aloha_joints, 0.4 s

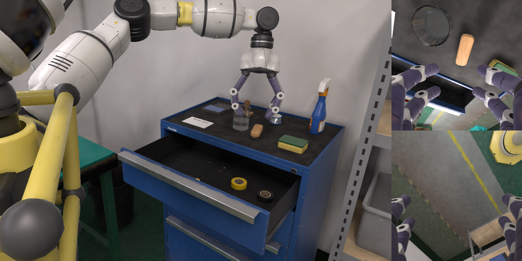R joints 13 126 3 94 -53 102 95, 451 -753 448, 0 0 -100, 0 100 0, 202, tips 29 -117 235, 29 116 235, -29 116 235, -29 -116 235. L joints -47 143 39 65 -39 92 -16, 777 506 290, -13 -21 -97, 89 -46 -2, 84, tips 29 58 234, 29 -52 234, -29 -52 234, -29 52 234. Torso joints 441. Camera 231 -465 688, 28 87 -40, 95 -30 1
[-0.818, 2.493, 0.688, 1.138, -0.673, 1.598, -0.274, 0.42, 0.029, 0.058, 0.234, 0.029, -0.052, 0.234, -0.029, -0.052, 0.234, -0.029, 0.052, 0.234, 0.227, 2.201, 0.057, 1.645, -0.922, 1.787, 1.665, 1.00, 0.029, -0.117, 0.235, 0.029, 0.116, 0.235, -0.029, 0.116, 0.235, -0.029, -0.116, 0.235, 0.441]

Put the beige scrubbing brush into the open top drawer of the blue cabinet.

[-0.840, 2.494, 0.690, 1.148, -0.671, 1.549, -0.272, 0.40, 0.029, 0.054, 0.235, 0.029, -0.054, 0.235, -0.029, -0.054, 0.235, -0.029, 0.053, 0.235, 0.231, 2.197, 0.055, 1.645, -0.922, 1.786, 1.665, 1.00, 0.029, -0.117, 0.235, 0.029, 0.116, 0.235, -0.029, 0.116, 0.235, -0.029, -0.116, 0.235, 0.441]
